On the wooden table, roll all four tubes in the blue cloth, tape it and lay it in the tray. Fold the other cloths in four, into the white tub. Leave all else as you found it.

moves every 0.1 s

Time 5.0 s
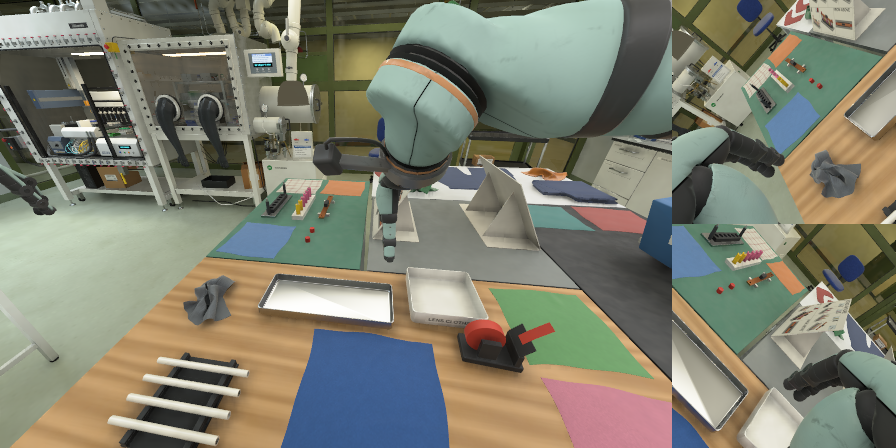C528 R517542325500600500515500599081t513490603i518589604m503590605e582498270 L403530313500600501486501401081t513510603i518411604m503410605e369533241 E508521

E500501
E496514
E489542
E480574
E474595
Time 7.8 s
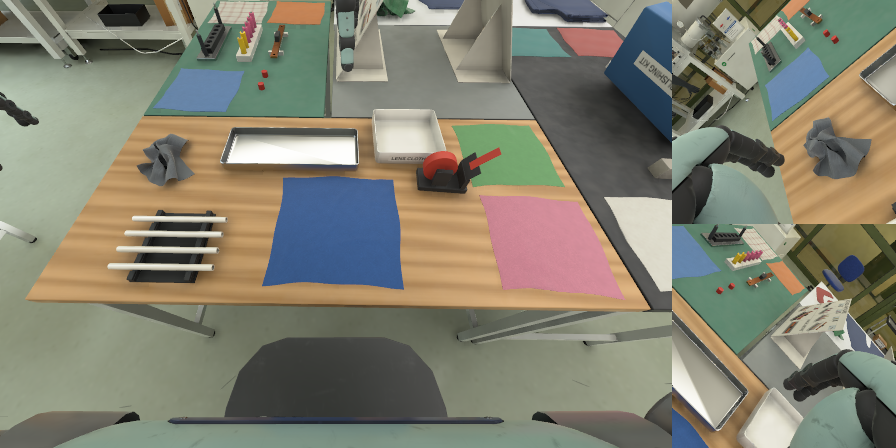C559 R503532333500600500501500600081t513490603i518589604m503590605e575488287 L386562324501600498519498402081t513510603i518411604m503410605e365536234 E500552

L514546514501502501500e499515513
L518545511501504500500e499516512
L522541509501506500500e500513514
L523537507501506500500e500512514
Re498500501 L523532505501507500500e501512512
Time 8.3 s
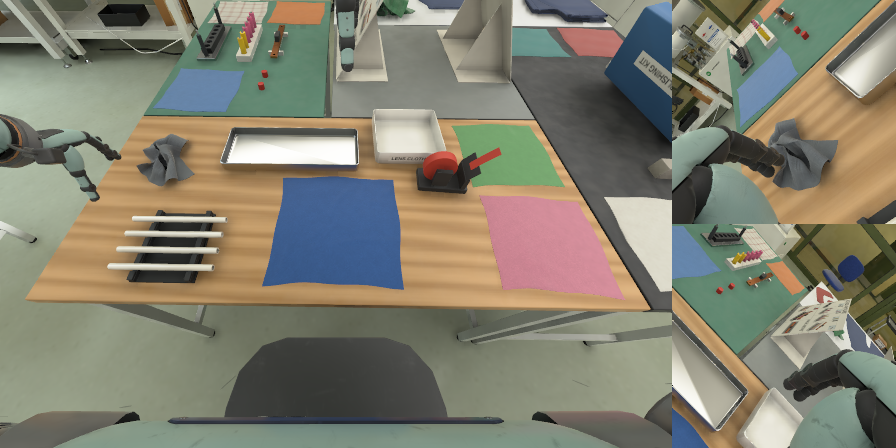C559 R503532333500600500501500600081t513490603i518589604m503590605e575488287 L396587331500600498511499401081t513510603i518411604m503410605e365543241 E500552

Re498500501 L522527502501507500500e501510511
L520522501501506499500e501508509
L517517500501505499500e501506508
L513511499501504500500e501504506
L508505499e500502503
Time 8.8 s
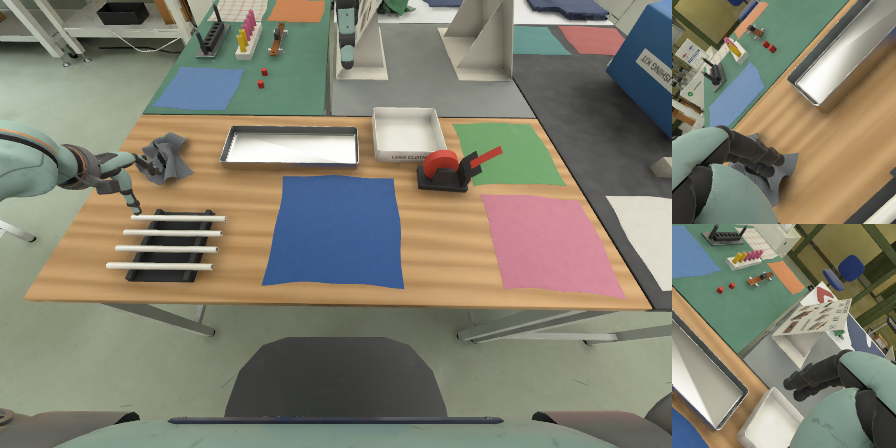C559 R503532333500600500501500600081t513490603i518589604m503590605e575488287 L406598332500600500500500400081t513510603i518411604m503410605e365546246 E500552

L504501498500501500500e500504501
Le500503501
hold
hold
hold
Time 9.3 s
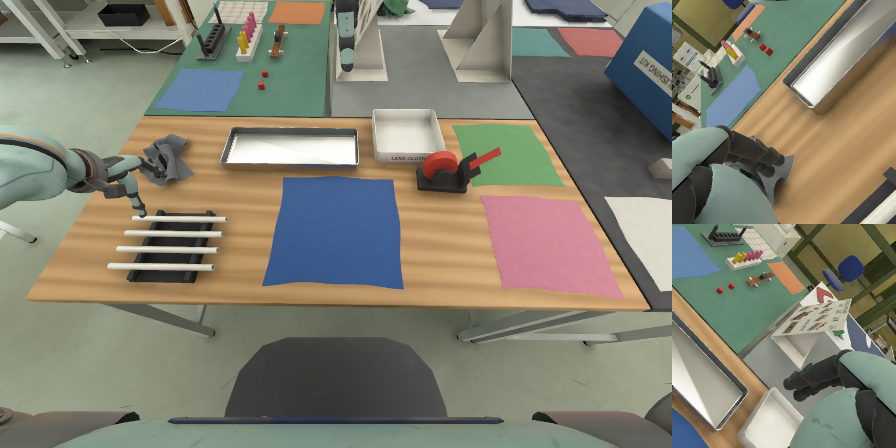C559 R503532333500600500501500600081t513490603i518589604m503590605e575488287 L406599332500600500500500400081t513510603i518411604m503410605e365547247 E500552

hold
L501497498
L501496498
hold
hold
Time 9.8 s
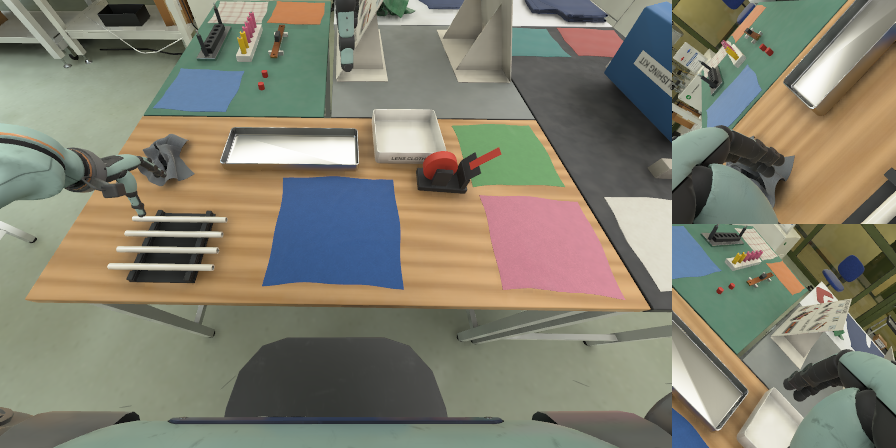C559 R503532333500600500501500600081t513490603i518589604m503590605e575488287 L406599332500600500500500400081t513510603i518411604m503410605e365546246 E500552

L501498498
R501499498
R499502496498500502500
R497506494494499505500 L501498499
R494510491491498509500e506509507
